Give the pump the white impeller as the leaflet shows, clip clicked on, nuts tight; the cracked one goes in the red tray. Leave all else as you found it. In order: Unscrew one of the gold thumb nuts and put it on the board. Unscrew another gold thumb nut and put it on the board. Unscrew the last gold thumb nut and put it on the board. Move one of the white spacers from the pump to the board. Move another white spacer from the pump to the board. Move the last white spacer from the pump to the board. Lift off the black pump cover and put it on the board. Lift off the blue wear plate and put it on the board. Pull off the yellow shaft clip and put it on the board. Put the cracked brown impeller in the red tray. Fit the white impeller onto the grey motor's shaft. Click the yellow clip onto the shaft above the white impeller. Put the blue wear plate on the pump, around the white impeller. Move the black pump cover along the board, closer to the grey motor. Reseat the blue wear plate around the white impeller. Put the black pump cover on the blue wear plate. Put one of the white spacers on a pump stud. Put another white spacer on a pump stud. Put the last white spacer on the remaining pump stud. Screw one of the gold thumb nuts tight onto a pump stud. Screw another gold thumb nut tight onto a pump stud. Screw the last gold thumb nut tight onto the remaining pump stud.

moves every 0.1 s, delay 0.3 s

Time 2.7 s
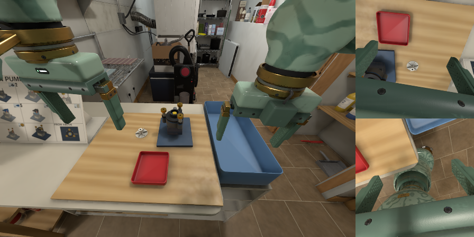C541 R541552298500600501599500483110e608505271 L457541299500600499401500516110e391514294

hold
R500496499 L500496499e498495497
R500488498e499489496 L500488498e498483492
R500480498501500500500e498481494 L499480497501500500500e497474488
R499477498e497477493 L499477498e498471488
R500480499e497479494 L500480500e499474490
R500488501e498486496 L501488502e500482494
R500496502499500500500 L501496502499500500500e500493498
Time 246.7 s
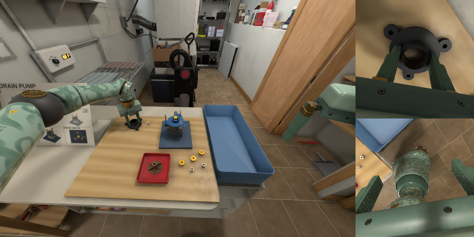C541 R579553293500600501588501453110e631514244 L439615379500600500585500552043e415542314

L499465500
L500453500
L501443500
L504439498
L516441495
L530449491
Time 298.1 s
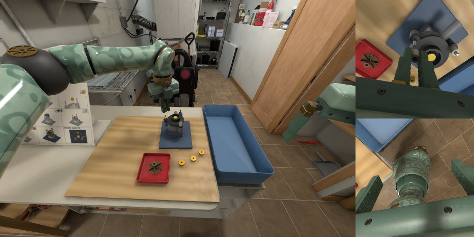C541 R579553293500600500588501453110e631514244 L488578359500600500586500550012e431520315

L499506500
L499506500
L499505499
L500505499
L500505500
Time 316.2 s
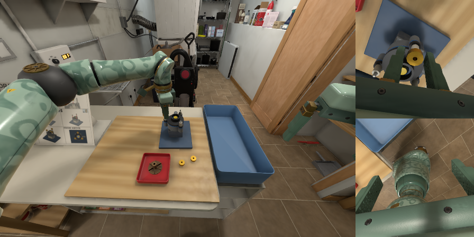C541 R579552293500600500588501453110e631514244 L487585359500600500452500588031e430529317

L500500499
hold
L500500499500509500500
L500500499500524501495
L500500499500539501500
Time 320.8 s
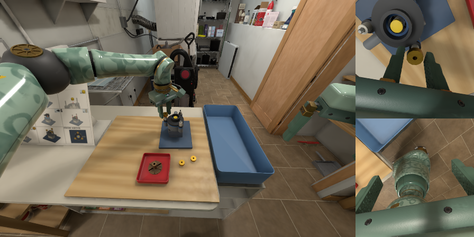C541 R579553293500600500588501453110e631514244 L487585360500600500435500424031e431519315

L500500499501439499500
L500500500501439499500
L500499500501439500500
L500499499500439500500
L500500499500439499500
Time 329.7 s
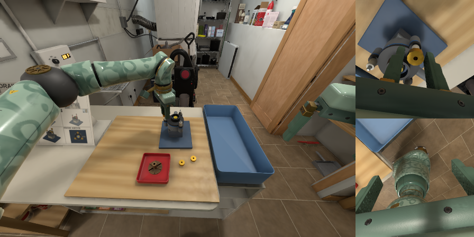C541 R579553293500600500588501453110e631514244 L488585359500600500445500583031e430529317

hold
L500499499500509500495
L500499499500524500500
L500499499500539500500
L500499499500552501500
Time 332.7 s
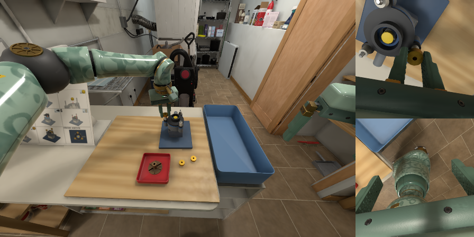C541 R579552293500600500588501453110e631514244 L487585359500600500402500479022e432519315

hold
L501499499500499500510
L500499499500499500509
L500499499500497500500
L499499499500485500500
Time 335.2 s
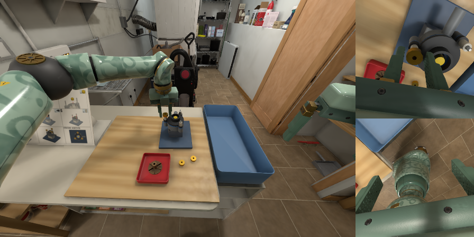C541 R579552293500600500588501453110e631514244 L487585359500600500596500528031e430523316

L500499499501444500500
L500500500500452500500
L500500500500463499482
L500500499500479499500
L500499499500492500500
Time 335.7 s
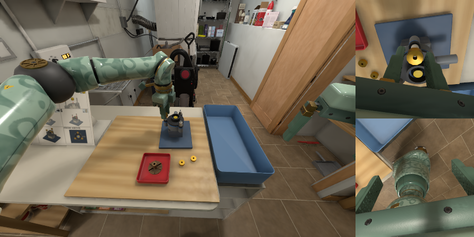C541 R579552293500600500588501453110e631514244 L488585359500600500526500597031e430526316

hold
L500499499500504500500
L500499499500524500500
L500499499500545500500
L500499499500556501500
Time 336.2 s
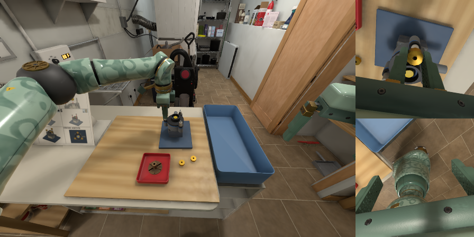C541 R579552293500600500588501453110e631514244 L487585359500600500501500600022e430527316

L500499499500558501500
L500499500500557501500
L500499500500557501500
L500499500500558501500
L500499500500558501500
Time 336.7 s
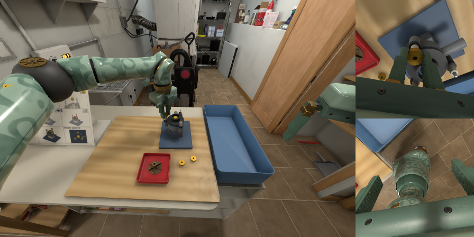C541 R579552293500600500588501453110e631514244 L488585359500600500582500557022e430524316

L500499500500557502500
L500499500500557502500
L501499500500558501500
L501499500500558501500
L501499500500558501500
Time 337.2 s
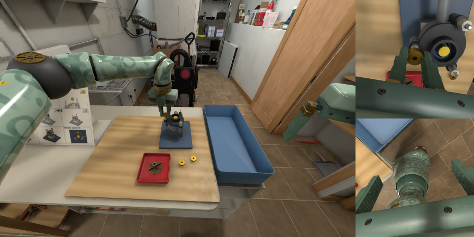C541 R579552293500600500588501453110e631514244 L487585359500600500590500457022e431522316

L501499500500555501500
L501499500500544501500
L501499500500531500500
L501499499500525500500
L501499499500524500500
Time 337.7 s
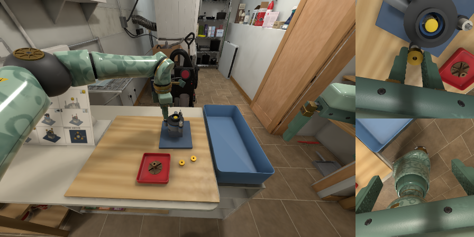C541 R579552293500600500588501453110e631514244 L487585359500600500520500402022e431521316

L501499499500524500500
L501499499500524501500
L501499499500524501500
L501499499500523500500
L501499499500515500500
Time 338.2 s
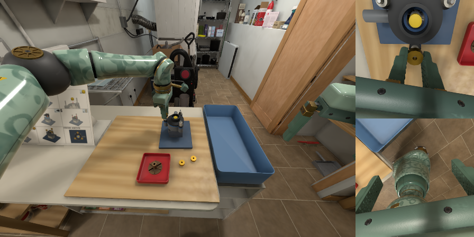C541 R579552293500600500588501453110e631514244 L487585359500600500470500404022e431520315

hold
hold
L501499499500502500512
hold
hold
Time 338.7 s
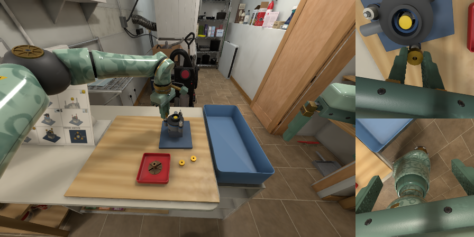C541 R579552293500600500588501453110e631514244 L487585359500600500452500413022e431520315

L500499499500500500500
L500498500
L500491500
L501483498500498500500
L507478490500489500500
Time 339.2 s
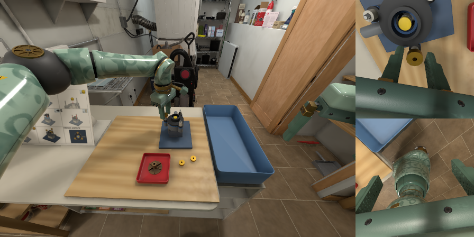C541 R579552293500600500588501453110e631514244 L488585359500600500450500413034e432519315

L516477480500477500500
L527485468500466499500
L535494458500458499500
L539499454500454499500
L539501454500453499500
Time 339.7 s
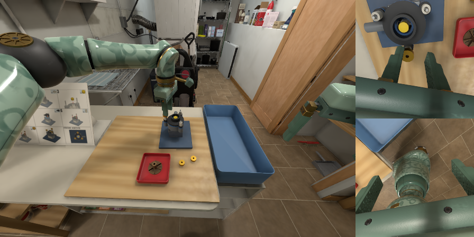C541 R579552293500600500588501453110e631514244 L494576352500600500479500402034e433514314

L536509456500453499500
L532518460500452499500
L525531469499452499500
L518541477499454499500
L510545487500462499500
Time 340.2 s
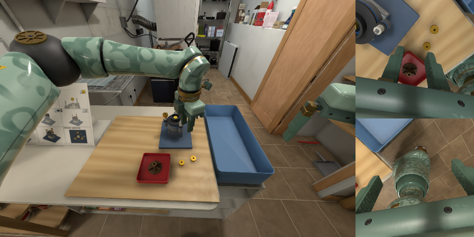C541 R579552293500600500588501453110e631514244 L513579329500600501560501420034e443516315

L504541494500472499500
L501533498500480499500
L500524499500486500500
L499516499500491500500
L499509499500495500500
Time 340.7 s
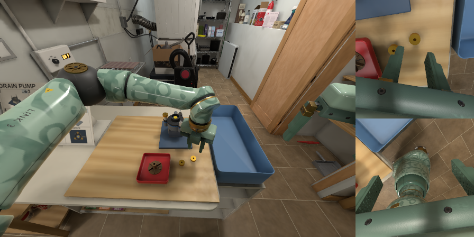C541 R579552293500600500588501453110e631514244 L518600322500600500596500470034e448530318

L500504500
L500501500500499500500
hold
hold
hold
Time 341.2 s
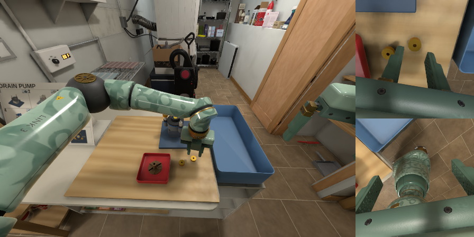C541 R579552293500600501588501453110e631514244 L518605322499600500598500479034e449534318

hold
L500508500
L500517500
L500522499
L500521499
L499516499
L499510499
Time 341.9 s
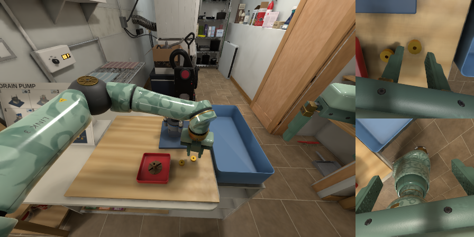C541 R579552293500600500588501453110e631514244 L518610322499600499598501480034e449537318

hold
L500501499
hold
L500500500501500499484
hold
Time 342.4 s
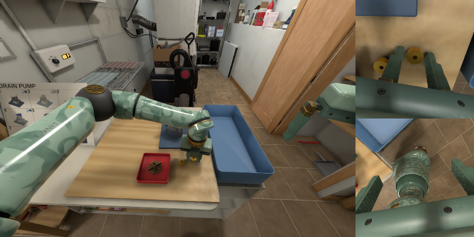C541 R579552293500600500588501453110e631514244 L518616322499600499598500480034e450541318

L500499499500500500500
hold
L500500500500500500495
L499501500
hold
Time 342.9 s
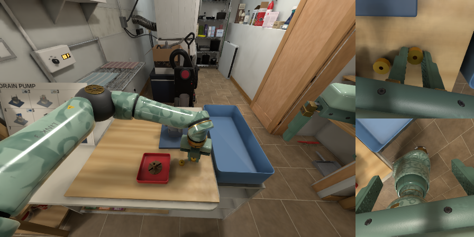C541 R579552293500600500588501453110e631514244 L518617322500600500598500480022e450541318

hold
L499492500
L499482500500499501500
L500467500500490500500
L501454499500480500500
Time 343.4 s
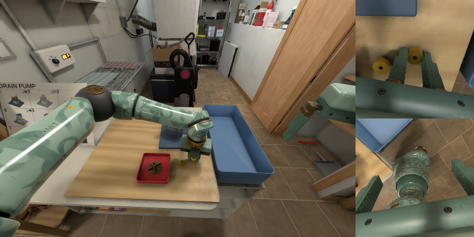C541 R579552293500600500588501453110e631514244 L518616322500600500598500480022e449540318

L500445500500469500500
L499442502499460500500
L498445508499454500500
L496452514500451500500
L494464521500450500500
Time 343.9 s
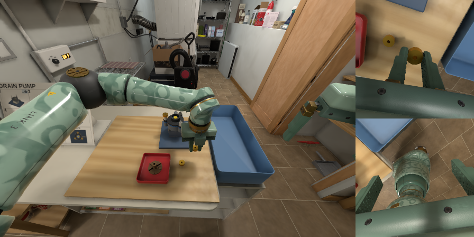C541 R579552293500600500588501453110e631514244 L518595322500600500599500515022e447530318

L492476528500450500500
L491487535500450500500
L489494540501451500500
L488498541501451500500
L488500542501451500500
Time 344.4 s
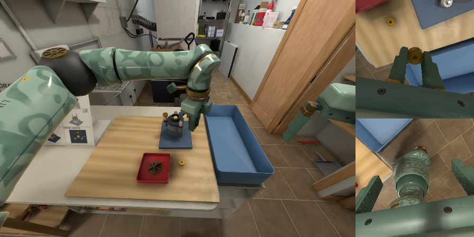C541 R579552293500600501588501453110e631514244 L515575335500600499541501591022e446521316

L488500542501451500500
L488500541501452500500
L489500537501456500500
L491500531501463500500
L494500523502472500500
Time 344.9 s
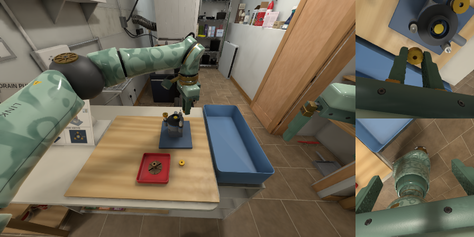C541 R579552293500600501588501453110e631514244 L509574357500600499453501588022e450524316

L495499517502480500500
L496499512501487500500
L498500507500491500500
L499500503
hold
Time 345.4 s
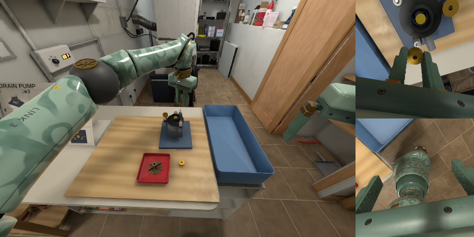C541 R579552293500600501588501453110e631514244 L506574369500600499417500556022e458526315

hold
hold
L500502499
L500504499
L500505499
L500505499
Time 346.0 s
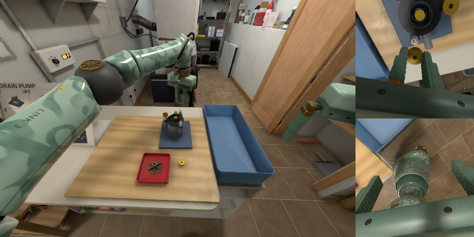C541 R579552293500600500588501453110e631514244 L505575370500600499415500553022e459526315

L500505499
L500505500
L500505500
L500505499
L499505499
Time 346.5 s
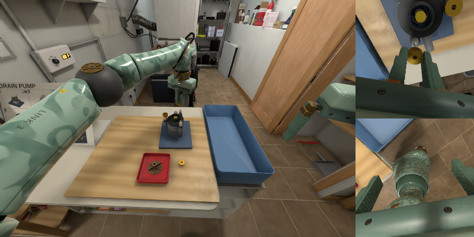C541 R579552293500600500588501453110e631514244 L505578370500600499415500553022e459528316

L499505499
L500505499
L500505500
L500505500
L500505499
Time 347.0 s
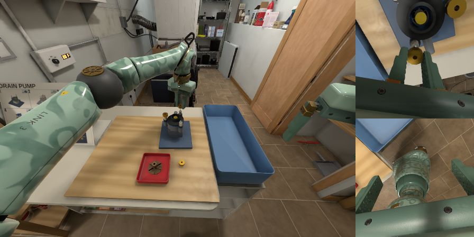C541 R579552293500600500588501453110e631514244 L505581370500600499415500553022e458529316

L500505499
L499505500
L500506500
hold
L501501500501500500500
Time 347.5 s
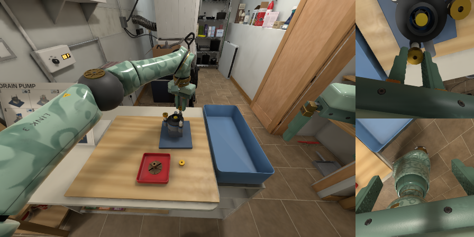C541 R579552293500600501588501453110e631514244 L505584370500600500415500553022e458531316

hold
hold
L500501500500515500500
L500500500500532500500
L500500500500547501500
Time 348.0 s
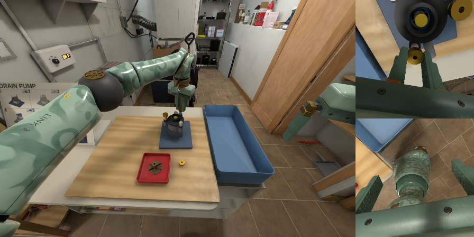C541 R579552293500600500588501453110e631514244 L505584370500600500415500553022e458531316

L500500500500557501500
L500500500500561501500
L500500501500561501500
L500500501500561501500
L500500501500561501500
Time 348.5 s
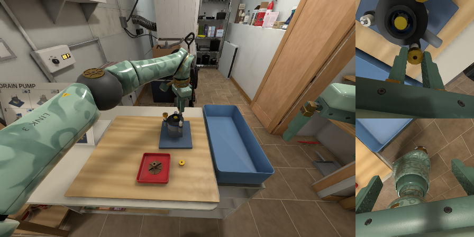C541 R579552293500600501588501453110e631514244 L505584370500600500485500599022e457530316

L500500502500561501500
L500500502500561501500
L500500502500561501500
L500500503500561501500
L500500503500561501500
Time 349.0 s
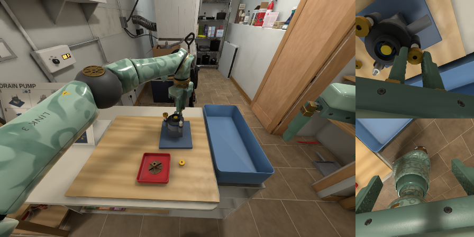C541 R579552293500600501588501453110e631514244 L505584370500600499582500557022e458529316

L501500503501561500500
L501500503501562500500
L501500503501562501500
L502500503500561501500
L502500503500561501500
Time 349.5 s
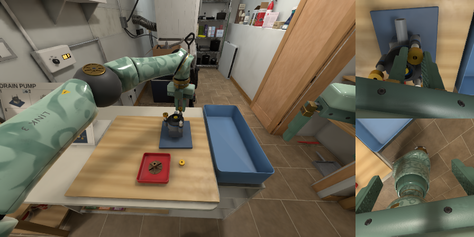C541 R579552293500600501588501453110e631514244 L505584370500600499592500461022e458528316

L502500502500561500500
L502500502500561500500
L503500502500561500500
L503500501500562500500
L503500501500562500500
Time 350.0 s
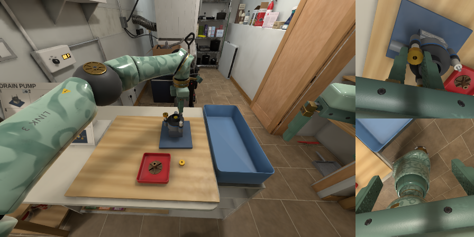C541 R579552293500600501588501453110e631514244 L505585370499600499505499400022e458527316

L502500501500560500500
L502500500500552501500
L502499500500540501500
L502499500500523500500
L502499500500509500500
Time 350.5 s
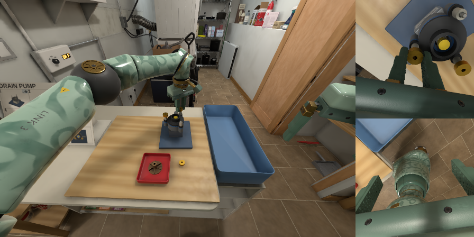C541 R579552293500600501588501453110e631514244 L505585370500600500409500458022e458526316

hold
hold
L500500500
hold
hold
hold
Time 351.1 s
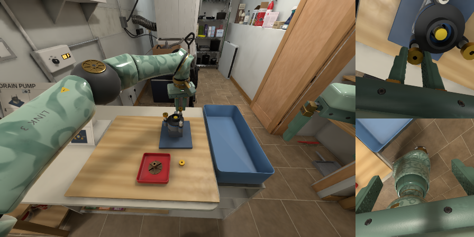C541 R579552293500600501588501453110e631514244 L505585370500600500402500478022e458526316

L500500500500500500500
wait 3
L500500500500500500510
L500500500500500500509
hold
L500499499500490500500
L501499499500474500500
L501499499500459499500
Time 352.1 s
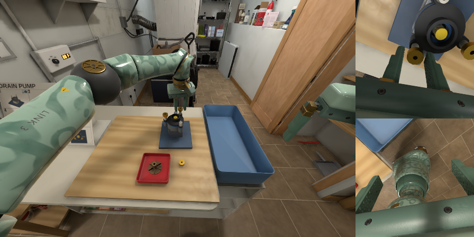C541 R579552293500600500588501453110e631514244 L505585370500600500402500478032e458526316

L500499499501448499500
L499499499501441499500
L500499499501439499500
L500500499500439499500
L500500500500439499500
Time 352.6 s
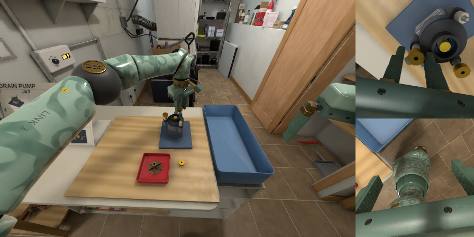C541 R579552293500600500588501453110e631514244 L505585370500600500428500431031e458526316

L500499500501439499500
L500499499501439499500
L500499499501439499500
L499500500500439499500
L499500500500439499500
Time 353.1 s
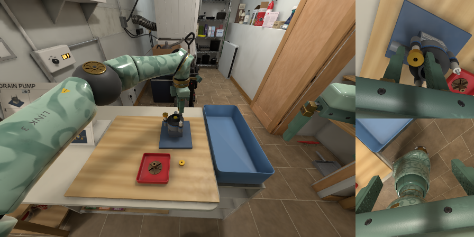C541 R579552293500600500588501453110e631514244 L505585370500600500542500409031e457527316

L500499499500439500500
L500499499501439500500
L500500499501439499500
L500500499501439499500
L500499500500439499500
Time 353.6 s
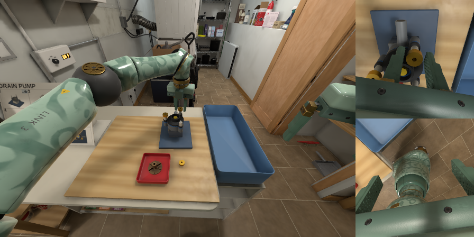C541 R579552293500600500588501453110e631514244 L505584370500600499600500499031e458527316

L500499500500439499500
L499500499500439500500
L499500499501439500500
L500499499501439499500
L500499499501440499500
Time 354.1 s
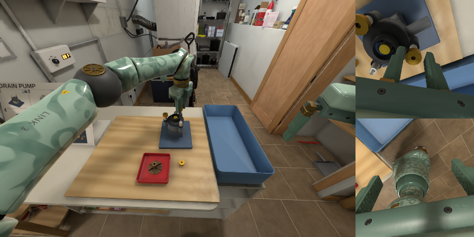C541 R579552293500600500588501453110e631514244 L505584370500600500554500584031e457528316

L500500500500440499500
L500500500500445499500
L500499499500454499487
L499499499500470500500
L500499499500487500500
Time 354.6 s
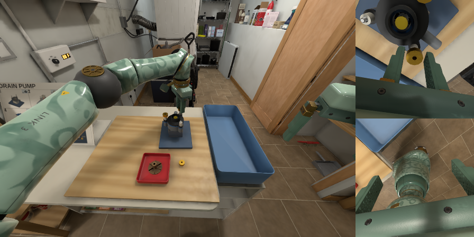C541 R579552293500600500588501453110e631514244 L505585370500600500440500580031e457529316

hold
L500500499500500500495
L500499499500510500500
L500499499500525500500
L500499499500540501500
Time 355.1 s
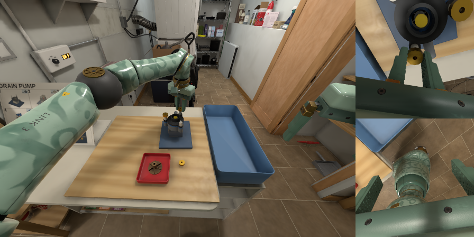C541 R579552293500600500588501453110e631514244 L505585370500600499415500553022e457530316

L500499500500552501500
L500499500500559501500
L499499500500561501500
L499499500500561501500
L499499500500561501500
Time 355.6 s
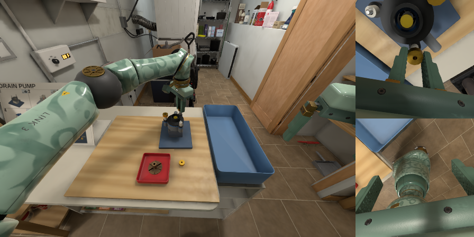C541 R579552293500600500588501453110e631514244 L505585370500600500454500589022e457529316

L499499501500561501500
L499499501500561501500
L500499501500561502500
L500499501500561502500
L500499502500561501500
